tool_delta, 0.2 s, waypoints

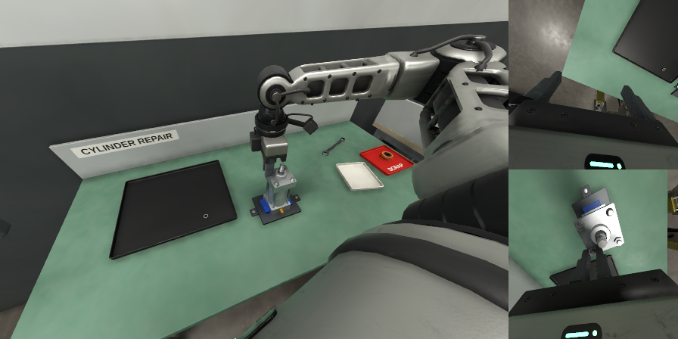R 36 321 323, 0 100 0, 18 0 -98, 12. L -409 223 77, 0 100 0, 84 0 54, 110. Base. Head -33 45. Camera 476, 0 71 71, 100 0 0

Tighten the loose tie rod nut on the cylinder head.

R500499500500500525488 L500500500 E501500
